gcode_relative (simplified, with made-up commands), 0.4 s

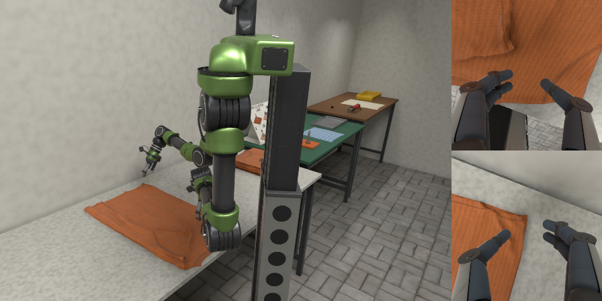R 514 -547 902, 35 -26 -90, -24 -95 18, 53, tips 0 -36 146, 12 34 147, -12 34 147. L 167 -164 887, 6 -3 -100, -24 -97 2, 45, tips 0 32 146, 12 -31 147, -12 -31 147. Base. Camera 54 1070 1670, 2 -93 -36, -100 -4 3

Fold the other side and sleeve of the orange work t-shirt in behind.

T1 G91 G1 X13.4 Y21.0 Z-0.5 A0.0 B0.0 C0.0 S53.4
T2 G91 G1 X0.0 Y0.0 Z0.0 A0.0 B0.0 C0.0 S45.2
M100 (base) -13.6 -20.5 0.0
